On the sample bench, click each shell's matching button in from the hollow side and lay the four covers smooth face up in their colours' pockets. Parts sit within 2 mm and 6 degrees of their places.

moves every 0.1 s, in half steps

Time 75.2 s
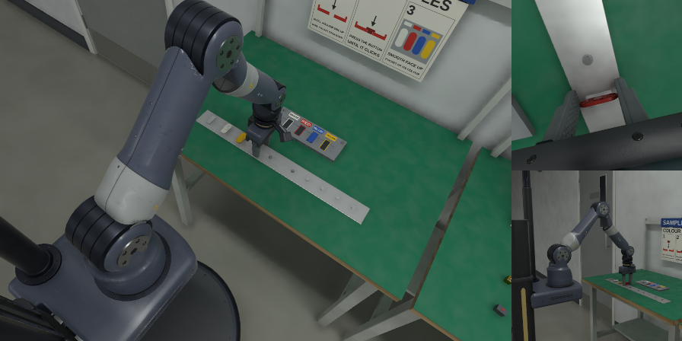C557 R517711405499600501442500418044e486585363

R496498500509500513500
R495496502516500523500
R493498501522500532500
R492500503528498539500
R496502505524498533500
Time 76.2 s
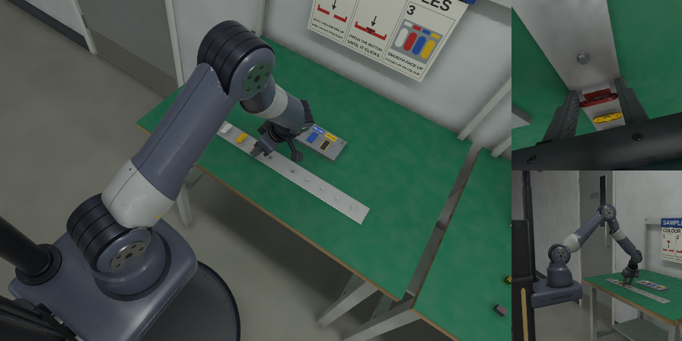C557 R515712406466591524442500418044e498590358

R502500496492500488500
R504502495489500482500
R504502495486500478500
R504502495484500477500
R503504495484502477500
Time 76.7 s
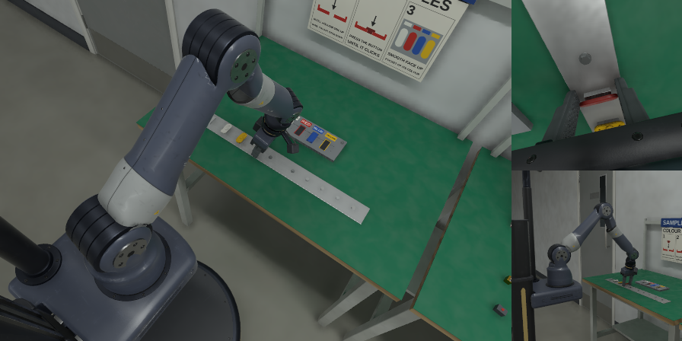C557 R516712406482598512443500418044e493587360

R502504496486502478500
R502502496485500480500
R503502497487500481500
R503502499490500484500
R501502498493500490500
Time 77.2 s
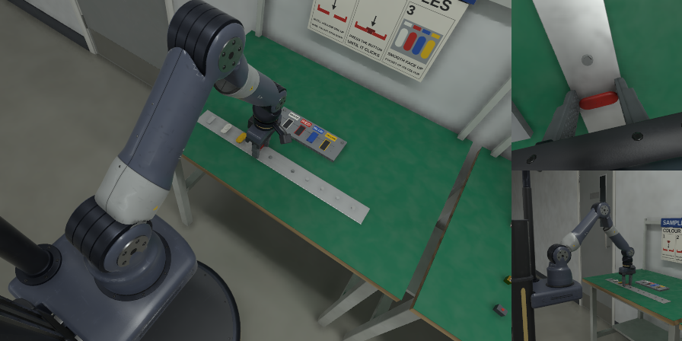C557 R517713405499600501442500418044e487586364

hold
R499502497498500499500
hold
hold
R498500499
R496498498
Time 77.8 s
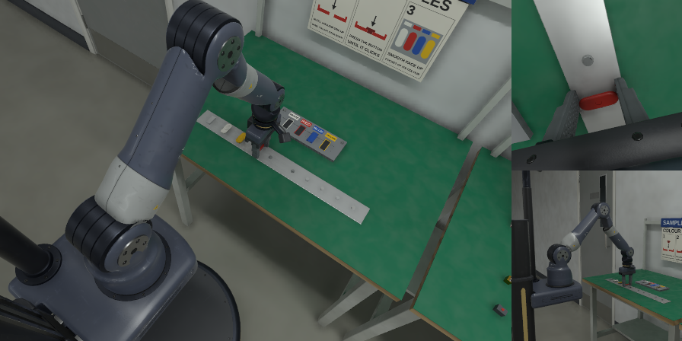C557 R517713405500600500442500418044e486586364

R496498500
R495496502
R495498502
R497502501
hold
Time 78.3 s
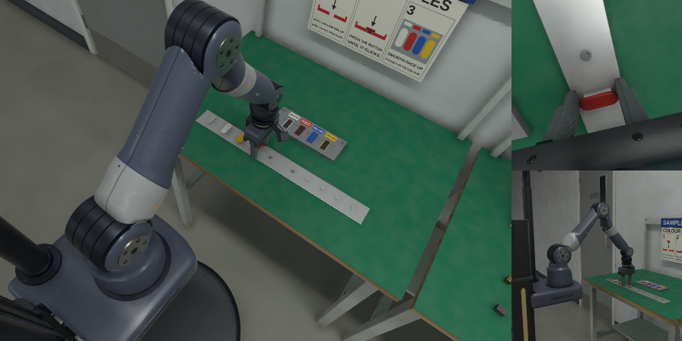C557 R516713406500600500442500418044e486586365

hold
R499500497
R499500497500500500508
hold
hold
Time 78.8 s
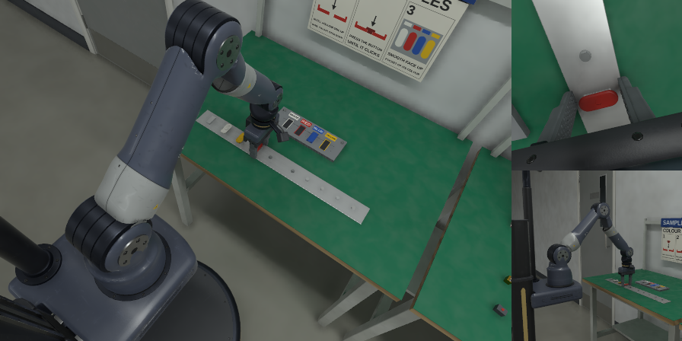C557 R516713406500600500442500418052e486586365

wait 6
R500496500
R500492500
R498490499
R498492499
R499494497
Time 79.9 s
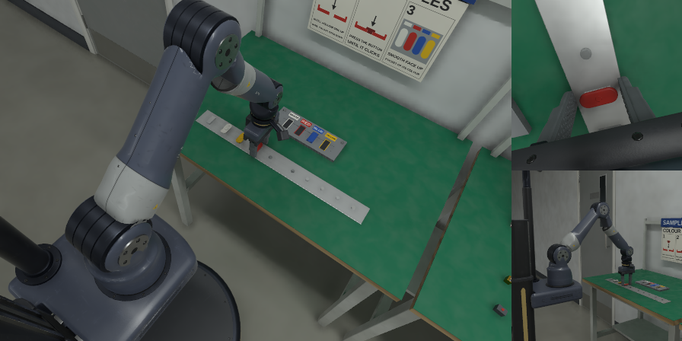C557 R516712406500600500442500418052e485586365

R501496498
hold
R500500500500500500489
hold
R499498497
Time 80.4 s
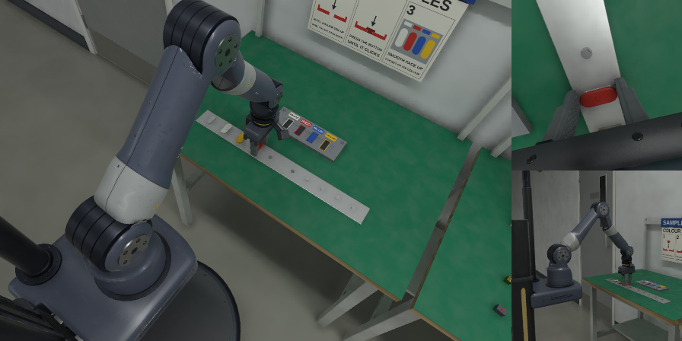C557 R516712406500600499442499418044e485586365

hold
hold
hold
R502492501
R507482503
R525472514
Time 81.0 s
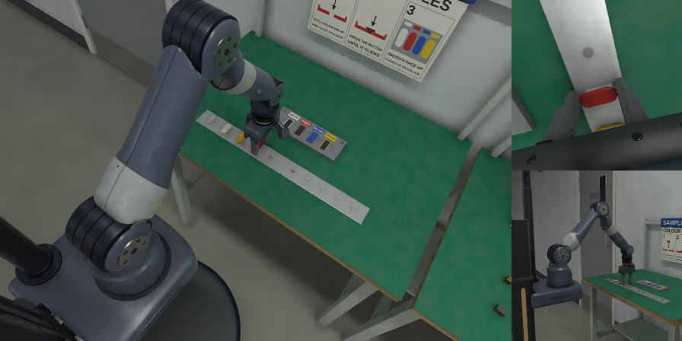C557 R516710407500600500442500418044e485585364

R544468525
R564474538
R580482551
R587494554
R586500553
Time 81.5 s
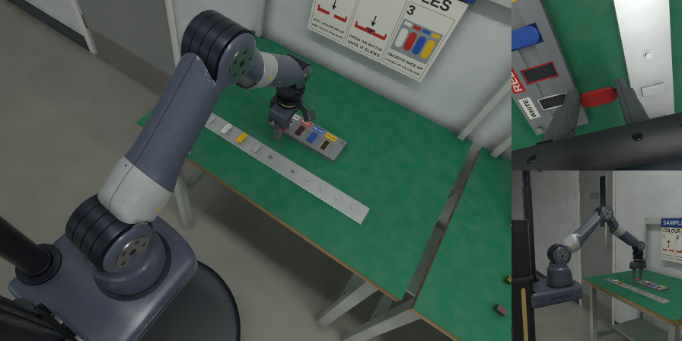C557 R535704418500600499443499418044e492593367

R571504542
R556506532
R533508520
R515506509
hold
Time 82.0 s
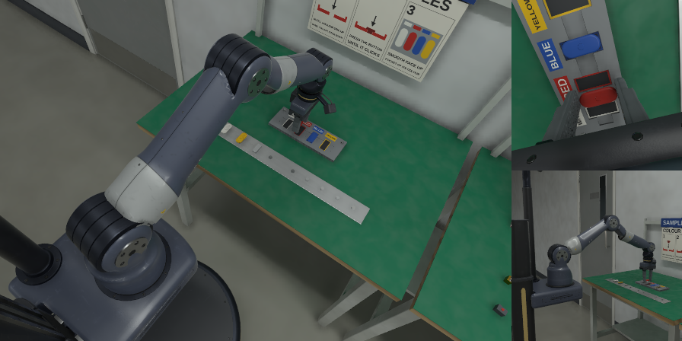C557 R547706426499600499443499418044e499605371

hold
R499498497501500498500
hold
hold
hold
R501502498496502494500
